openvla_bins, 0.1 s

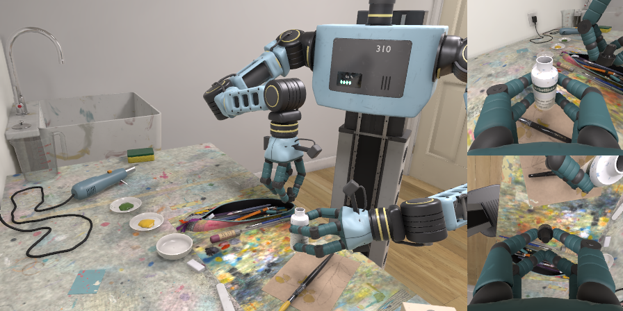R 112 83 809, 3 95 30, -71 23 -66, 17, tips 19 -16 130, 19 17 130, -19 5 126, -19 -5 126. L 132 154 706, -92 18 36, 31 -26 92, 23, tips 19 19 130, 19 -20 130, -19 -22 131, -19 21 131. Camera 503, 0 -93 -37

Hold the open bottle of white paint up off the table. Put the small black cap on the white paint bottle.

125 119 111 122 108 120 4 128 128 128 128 128 128 128 128 128 128 128 128 127 128 126 122 119 123 19 128 128 128 128 128 128 128 128 128 128 128 128
